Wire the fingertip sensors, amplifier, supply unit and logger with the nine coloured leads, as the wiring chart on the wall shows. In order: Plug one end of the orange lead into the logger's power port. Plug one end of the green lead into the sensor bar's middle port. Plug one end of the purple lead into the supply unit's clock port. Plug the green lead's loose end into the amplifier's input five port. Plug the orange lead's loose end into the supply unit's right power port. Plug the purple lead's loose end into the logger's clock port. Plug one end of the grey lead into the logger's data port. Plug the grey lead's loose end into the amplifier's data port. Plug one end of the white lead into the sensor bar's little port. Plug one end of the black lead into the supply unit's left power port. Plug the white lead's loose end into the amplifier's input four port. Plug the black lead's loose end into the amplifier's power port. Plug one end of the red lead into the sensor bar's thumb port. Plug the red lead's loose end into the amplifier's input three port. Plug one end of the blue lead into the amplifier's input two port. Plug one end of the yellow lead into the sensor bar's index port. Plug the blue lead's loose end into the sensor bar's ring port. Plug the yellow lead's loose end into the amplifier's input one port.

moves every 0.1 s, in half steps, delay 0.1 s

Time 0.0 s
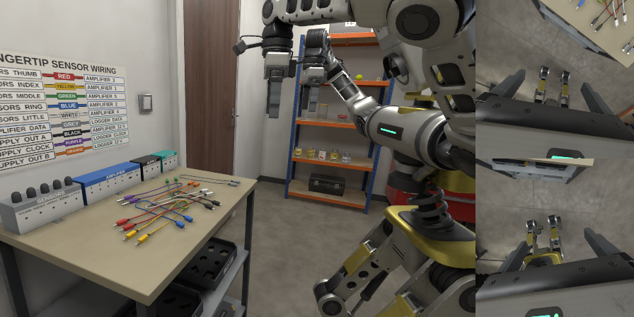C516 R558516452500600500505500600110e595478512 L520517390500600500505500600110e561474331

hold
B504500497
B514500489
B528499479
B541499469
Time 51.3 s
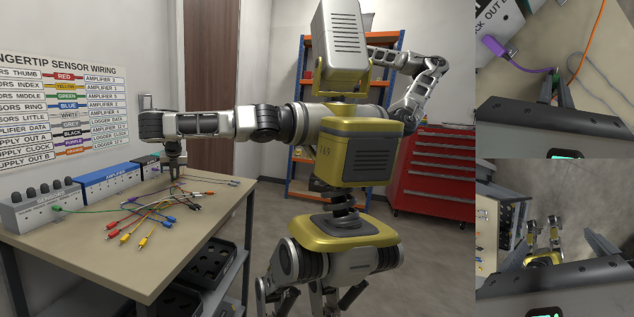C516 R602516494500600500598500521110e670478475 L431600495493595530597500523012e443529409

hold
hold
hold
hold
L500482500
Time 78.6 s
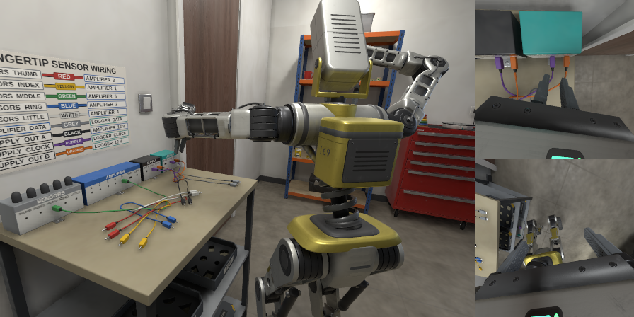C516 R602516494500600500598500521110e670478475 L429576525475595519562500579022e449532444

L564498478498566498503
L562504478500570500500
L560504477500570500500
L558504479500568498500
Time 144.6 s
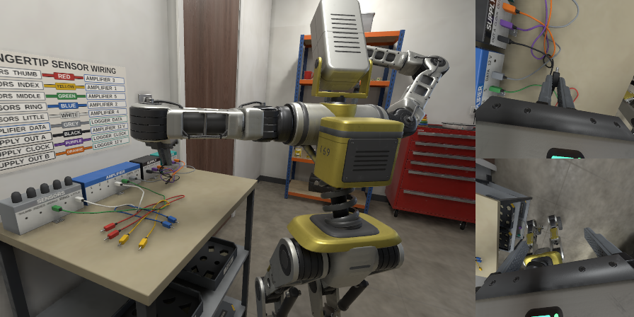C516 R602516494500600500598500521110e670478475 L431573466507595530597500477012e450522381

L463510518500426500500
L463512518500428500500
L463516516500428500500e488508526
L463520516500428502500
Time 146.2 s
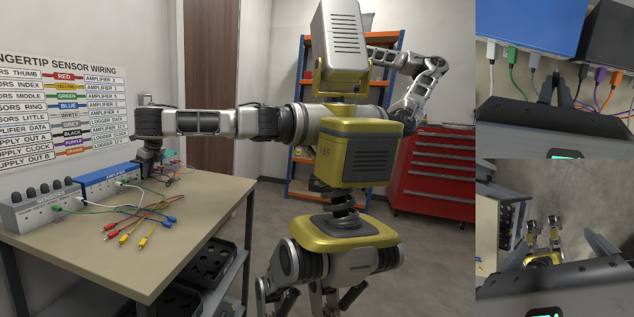C516 R602516494500600500598500521110e670478475 L406591476472595511536500593012e443525402

L500500500
hold
L494500499
L490500498
L488500498
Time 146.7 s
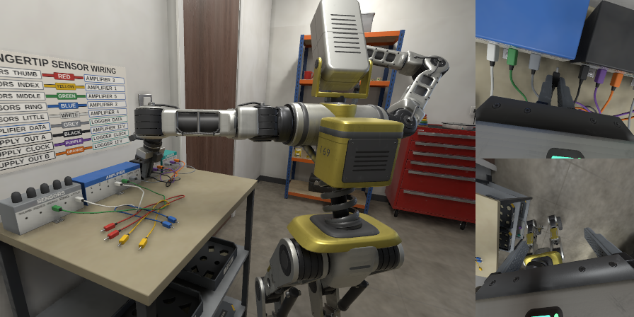C516 R602516494500600500598500521110e670478475 L406591476472595511536500593012e443525402

L490500498
L490500498
L488500498
L490500500
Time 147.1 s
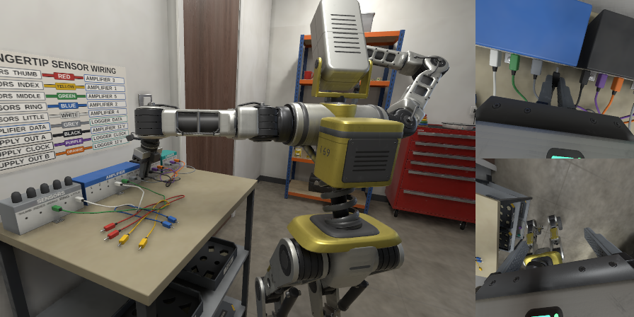C516 R602516494500600500598500521110e670478475 L403591475472595511536500593012e443526403

L489500502
L489500504
L489500504
L487500504
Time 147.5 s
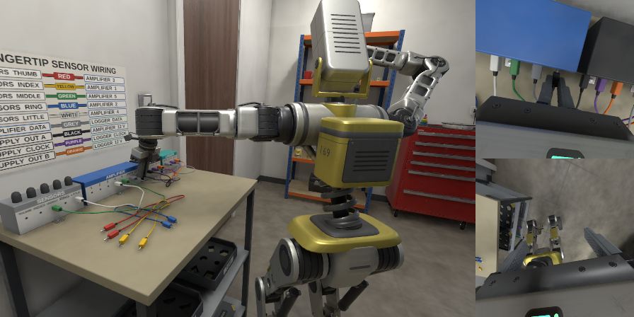C516 R603516494500600500598500521110e670478475 L401591476472595511536500593012e443526404

L485500506
L483500505
L481500507
L476500508
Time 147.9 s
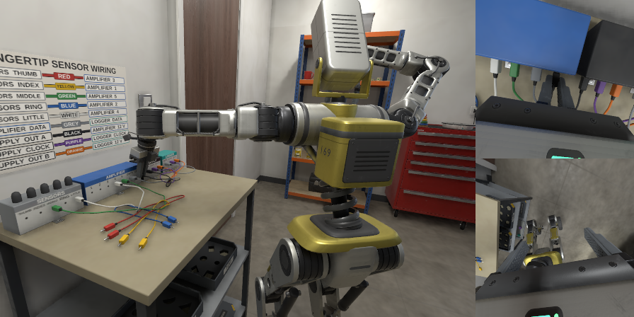C516 R603516494500600500598500521110e670478475 L400591476473596510536500593012e443526405

L481500507
hold
hold
L489500502
L498500500503500507510
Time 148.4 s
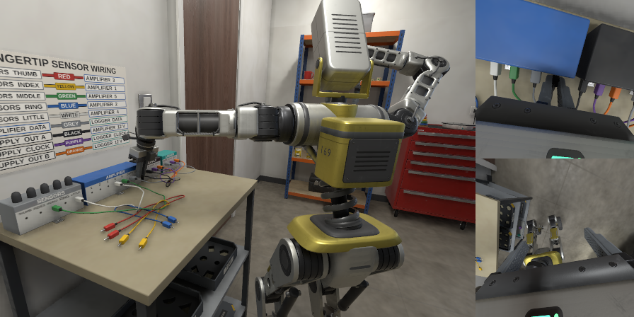C516 R603516494500600500598500521110e670478475 L400591477474596510536500593012e443527406

L498500500503500505500
hold
hold
L502498500
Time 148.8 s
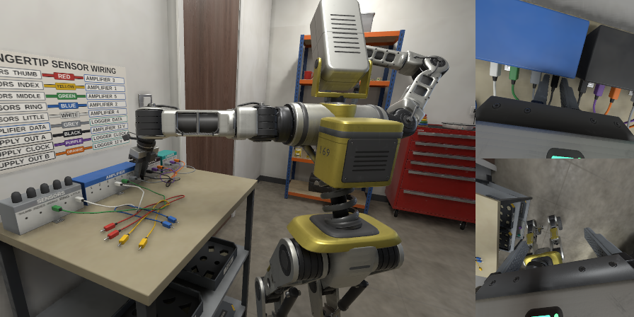C516 R602516494500600500598500521110e670478475 L399591477472595511536500593022e443526405

L507484497
L509466495500498500500
L514450490500494500500
L519444483500490500500
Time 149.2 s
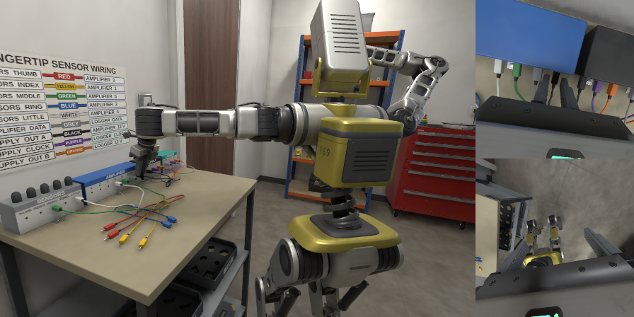C516 R602516494500600500598500521110e670478475 L400587476471595511536500593022e443526403

L520448461500480502500
L520458436500470502503
L518478412500458502500e517490434
L517496395500448502504e524494427
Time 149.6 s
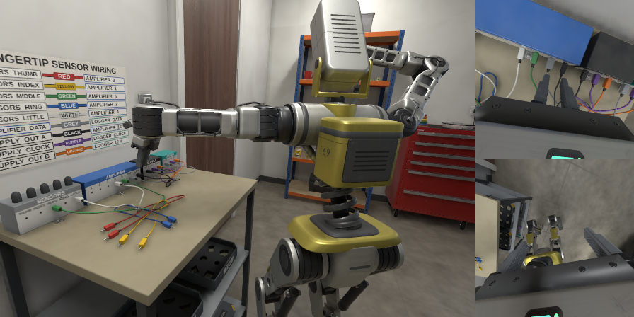C516 R602516494500600500598500521110e670478475 L405577468469595507522500598022e445523395

L516506385500440502500
L517508381500436502500
L517508381498434502500
L519506383498432502504e536492441
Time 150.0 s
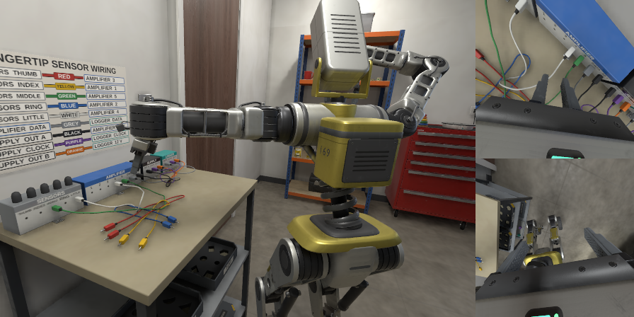C516 R602516494500600500598500521110e670478475 L408577444467594494480500598026e451521380

L519506383498432502500e540496440
L519506382498434502500
L518510385498440502500
L517516395498448502500
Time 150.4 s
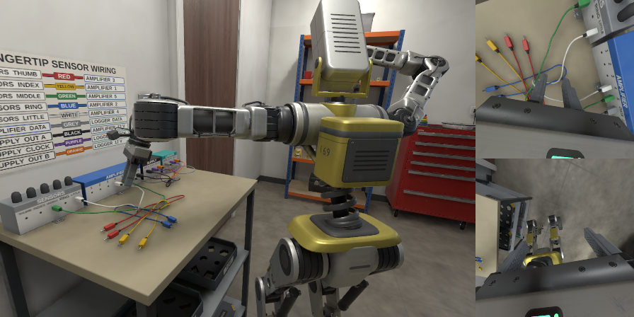C516 R602516494500600500598500521110e670478475 L412578419473593477436500576030e459519367

L510530414498458502500
L502542436498468500500e517506482
L497546457498480500500e505512495
L494538477500488500500
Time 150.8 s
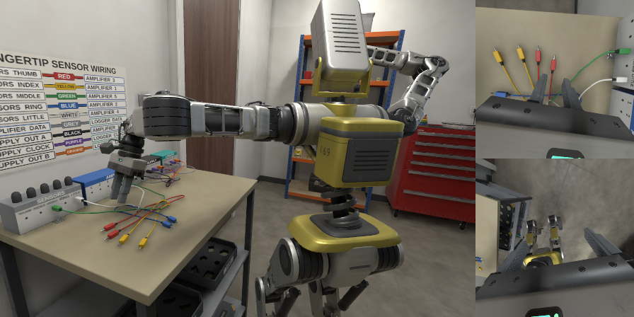C516 R602516494500600500598500521110e670478475 L415584400481593468414500552030e466518360

L496522489
hold
hold
hold
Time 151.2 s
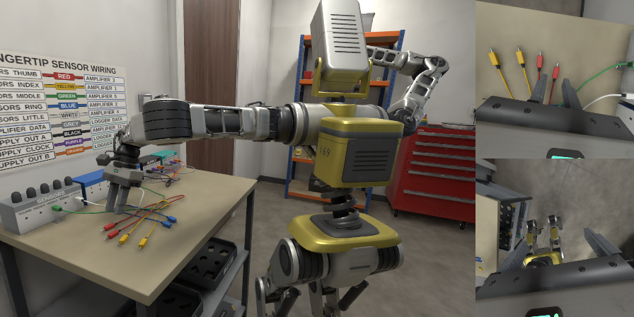C516 R602516494500600500598500521110e670478475 L414589397483593467412500547030e466519360

L496516497500500500497
L493534495500500500495
L491540492
L493536493
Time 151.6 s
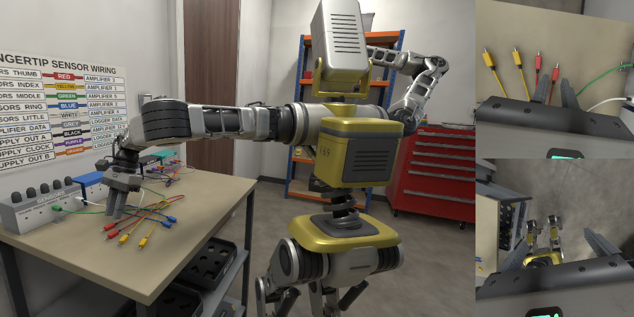C516 R602516494500600500598500521110e670478475 L413594396483593467412500547025e465520360

L495528491
L497520493
L499510496
L498504498500500502475
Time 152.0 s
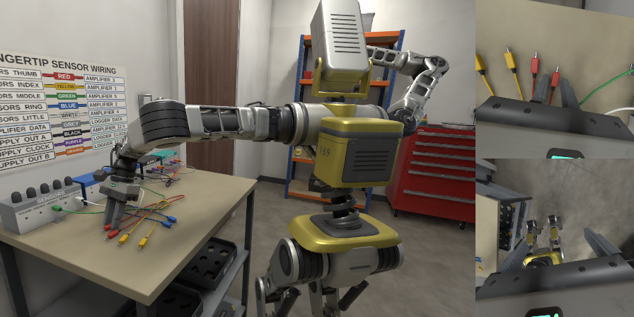C516 R602516494500600500598500521110e670478475 L412600394483593467412500547025e464521361

hold
L500500500
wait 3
L500480500
L500460500500502500500
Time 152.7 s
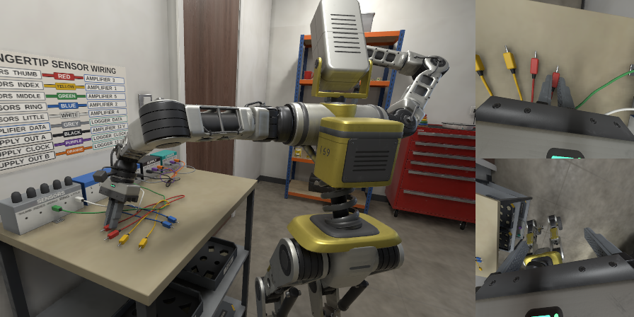C516 R602516494500600500598500521110e670478475 L412600394482593467412499547012e464521361

L496450499498510500500e512494490
L490450498498522498500
L481448495500532498500
L471446489500542500500
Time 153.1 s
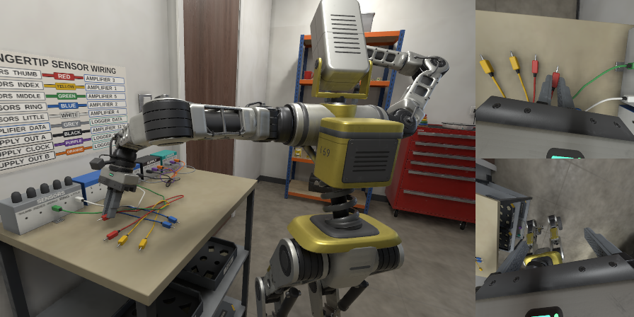C516 R602516494500600500598500521110e670479475 L411590394480593468416500554012e467519359

L458450485500554500500
L446458481500562500500
L437468478500568500500
L433478475500572502500e512510490
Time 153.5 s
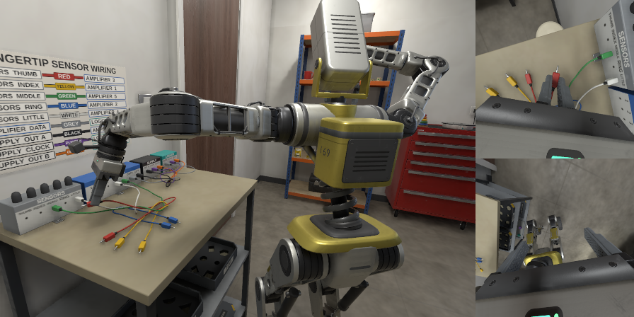C516 R602516494500600500598500521110e670478475 L402580391470593478442500581012e471516356

L433490473500572502500e505522493
L434500471500570500500
L436514471500566500500
L441524474500562502500
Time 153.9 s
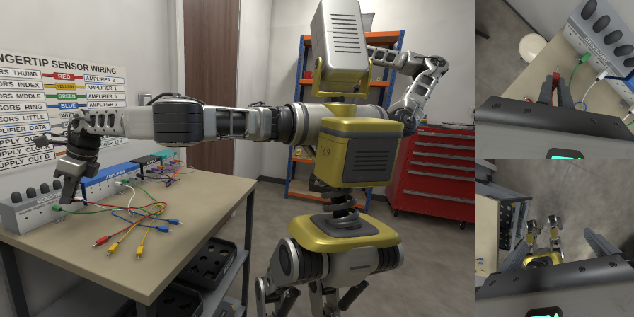C516 R602516494500600500598500521110e670478475 L390577386463593494483500599012e472519355

L454536484500552502500
L466542497500542502500
L471542505498530502500
L470536509498518500500
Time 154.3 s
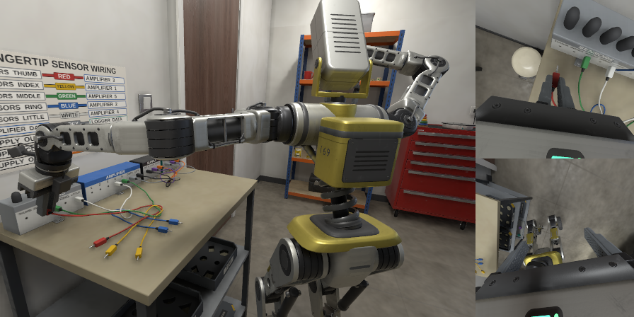C516 R602516494500600500598500521110e670478475 L378584382464593511528499596012e467527359

L469528513
L472518512500502500500
L483508505
L494502501
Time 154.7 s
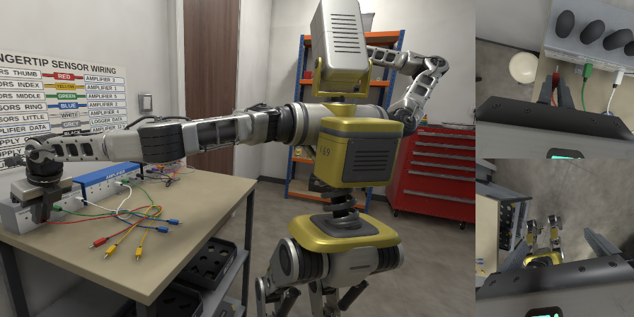C516 R602516494500600500598500521110e670478475 L372590384465593514536500593012e461530365

hold
hold
hold
L496500497
L493500495
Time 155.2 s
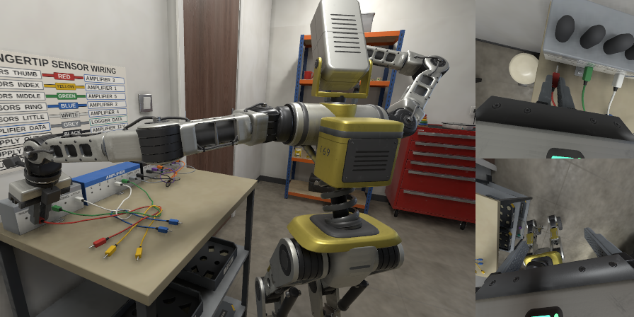C516 R602516494500600500598500521110e670478475 L370591384465593514536500593012e460530366

L491500494
L491500494
L490500496
L488500502
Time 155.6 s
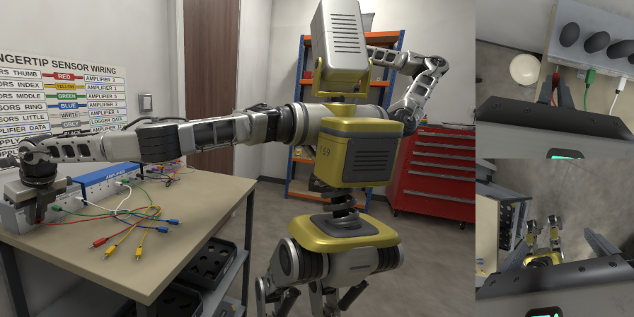C516 R602516494500600500598500521110e670478475 L369591383465593514536500593012e459531367

L487500504
L489500504
L489500504
L487500504500500502500
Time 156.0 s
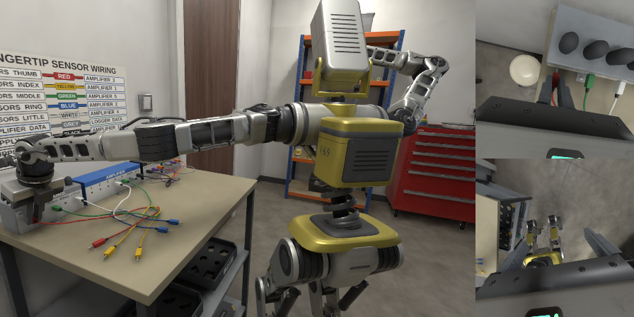C516 R602516494500600500598500521110e670478475 L366591384466593514536500593012e457531370

L487500504
L485500504
L485500506
L481500505
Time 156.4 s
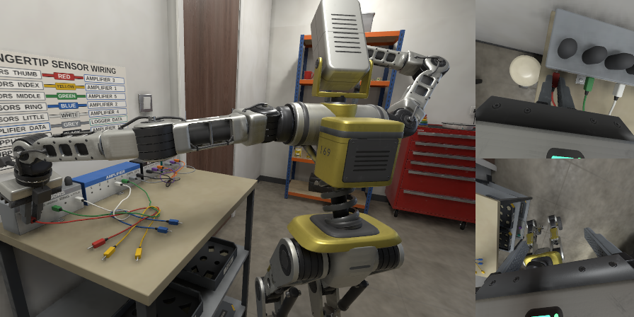C516 R603516494500600500598500521110e670478475 L365591384466593514536500593012e455531373

L479500507
L476500508
hold
hold
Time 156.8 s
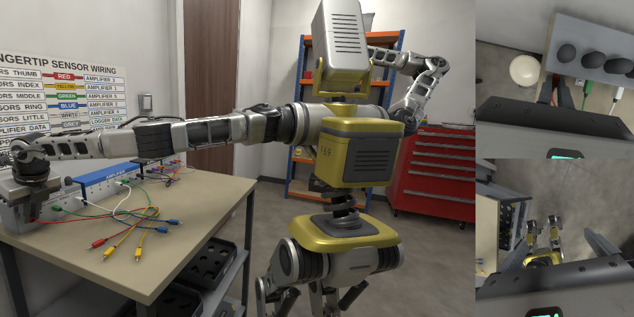C516 R603516494500600500598500521110e670478475 L364591385468594513537499593012e453531376

hold
L489500502
L498500500501498506510
hold
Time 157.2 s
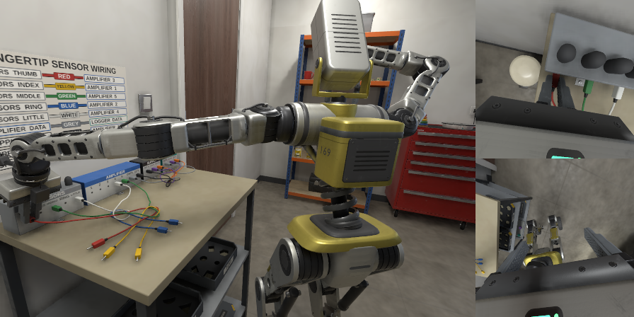C516 R603516494500600500598500521110e670478475 L364591385467593514536499593012e454531375

L500502498
hold
L502498498
L506482499
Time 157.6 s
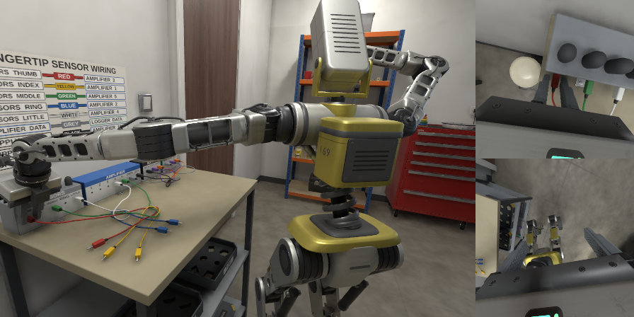C516 R602516494500600500598500521110e670478475 L364591385465593514536500593022e455531374

L513466496
L522454491500494500500
L530452491500488500500
L544456491500476498500
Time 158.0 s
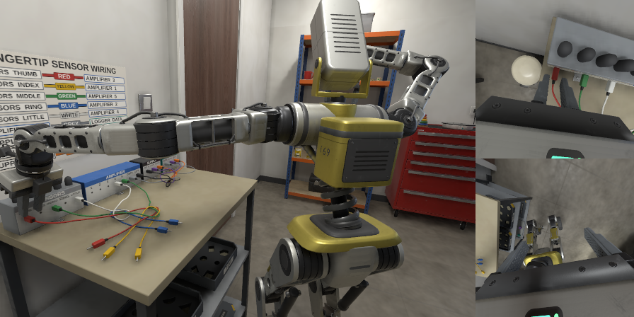C516 R602516494500600500598500521110e670478475 L367583384465593512533500594022e458529369

L556466493500464498503
L570480493498452498500
L580494495501442496500
L586502494501434496500e548476463
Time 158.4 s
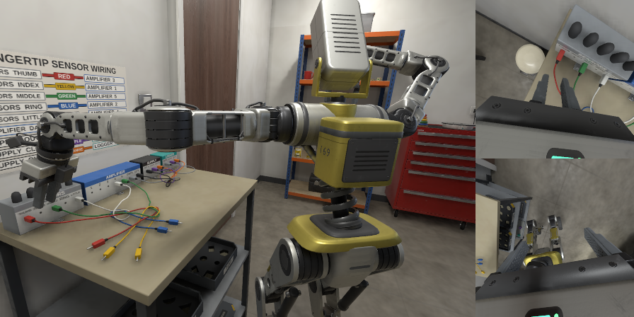C516 R602516494500600500598500521110e670478475 L380577382464593501504501600025e467522359

L588504494501430496505
L590504496503428494500
L592506497503428494500
L590508494503432496500
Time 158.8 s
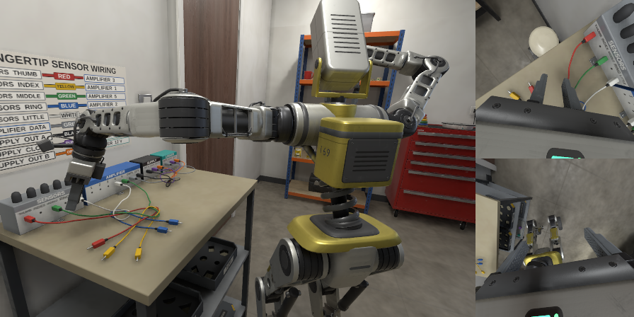C516 R602516494500600500598500521110e670478475 L399577381470594485455500589030e476517352

L586514494503438496500
L568530491503448496500
L546546489503458496500e507516493
L522550487503470496500
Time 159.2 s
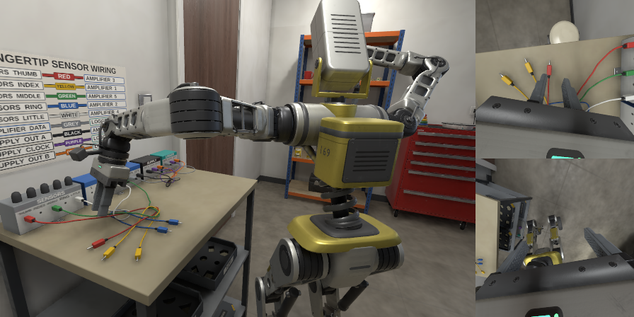C516 R603516494500600500598500521110e670478475 L415582379479595475422500563030e482514349

L504542488500482498500
L497524493500492500500
L500508498
hold
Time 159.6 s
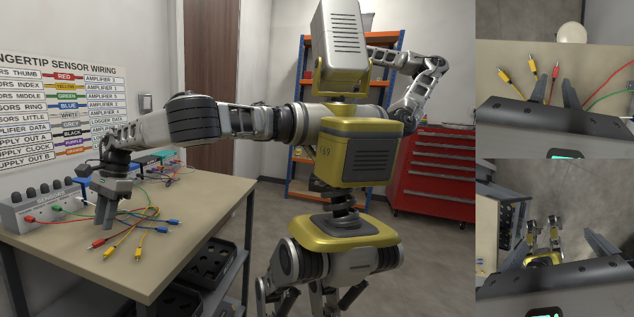C516 R602516494500600500598500521110e670478475 L417589377483595474415500553030e481517349

L500500500
L498504500500500500497
L496518499500502500500
L492532497
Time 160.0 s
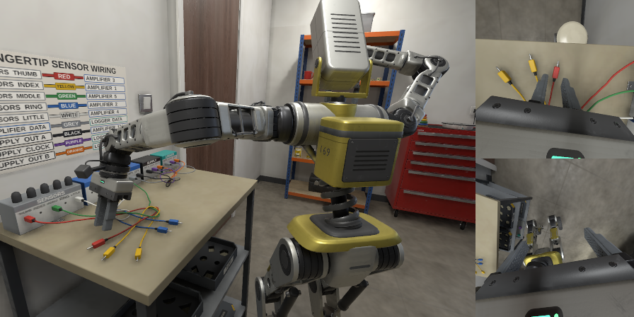C516 R602516494500600500598500521110e670478475 L417590377483595474415500553027e481517349

L493538493500502500500
L493538493
L495530493500502500500
L497522495500502500497
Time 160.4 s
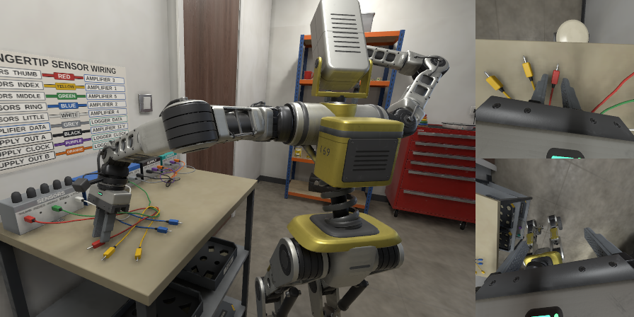C516 R602516494500600500598500521110e670478475 L415598376483595474416500554027e479520350

L498512498
L498504500500500500476
hold
hold
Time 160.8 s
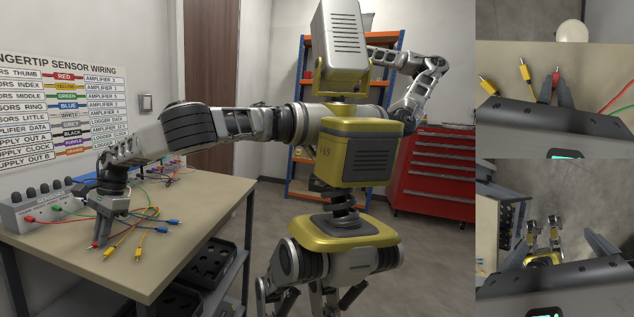C516 R602516494500600500598500521110e670478475 L415600375483595474416500555012e479521350

hold
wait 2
L500480500
L500458500e511492494
L499440506500510500500
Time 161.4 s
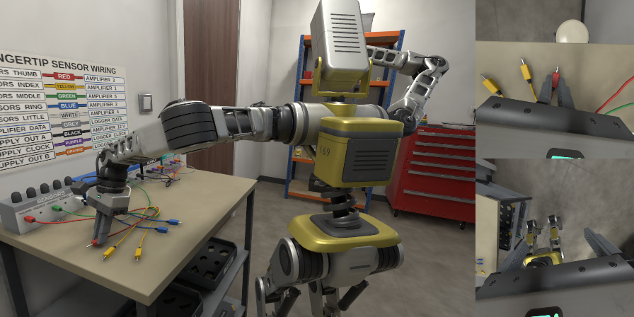C516 R602516494500600500598500521110e670478475 L415597375483595474416500555012e479520350

L495430515500520500500
L490424539500530500500
L482426564500540500500
L476438589500550500500
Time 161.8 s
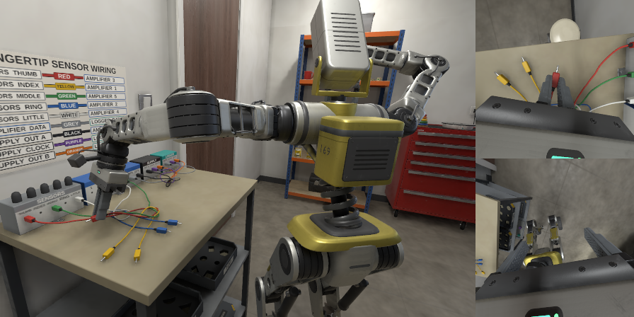C516 R602516494500600500598500521110e670478475 L413582381479595477427500568012e481515349

L475452605500558500500e457498530
L475466616500564500500e450504536
L475476619500566500500e447506540
L476490622500566500500e444508546
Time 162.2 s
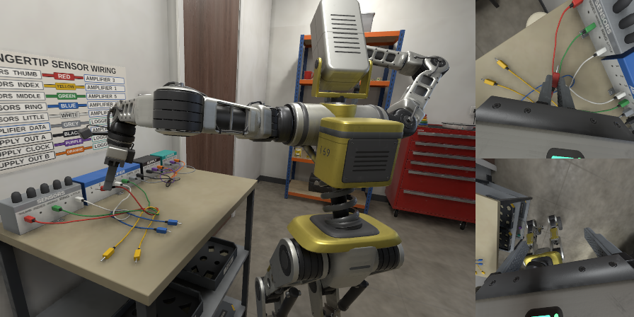C516 R602516494500600500598500521110e670478475 L408572404471595488463500593012e473514355

L478504624502566500500e443512552
L483518621502562500500e444518556
L484530611500556500500
L480550588500548502500
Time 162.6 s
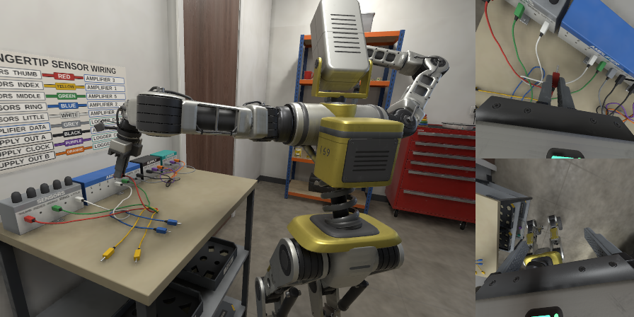C516 R602516494500600500598500521110e670478475 L404574430470595503510500600012e461516366

L476566561502538502500
L470566536502526500500
L466554521502516500500
L468536513
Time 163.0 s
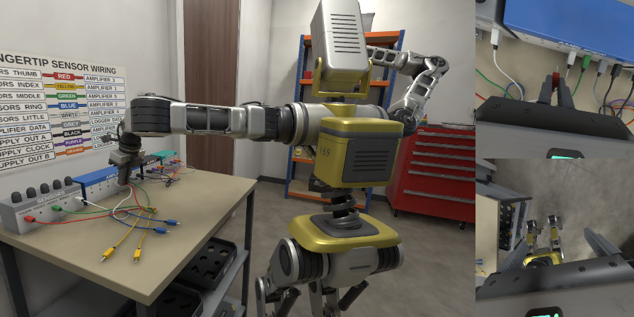C516 R602516494500600500598500521110e670478475 L398587442471595510534500594012e453519376

L472522510
L483510505
hold
hold
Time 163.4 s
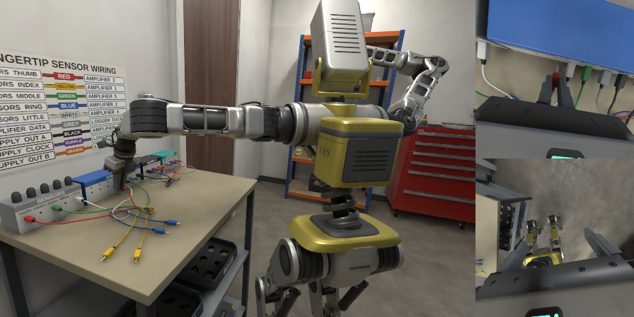C516 R602516494500600500598500521110e670478475 L393591444471595512536500593012e450520381

hold
L498500498
L493498495
L491498492
L491498492
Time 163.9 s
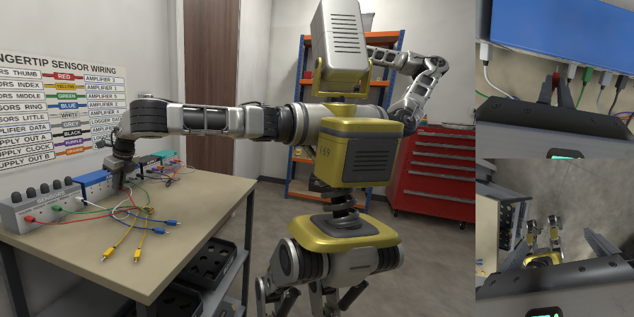C516 R602516494500600500598500521110e670478475 L392591443471595511536500593012e450520381

L490500496
L490500500
L489500504
L489500506
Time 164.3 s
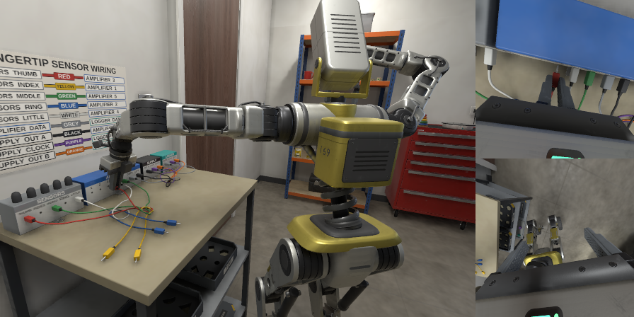C516 R602516494500600500598500521110e670478475 L390591442471595511536500593012e450521381

L489500506
L488500502
L487500504
L485500504
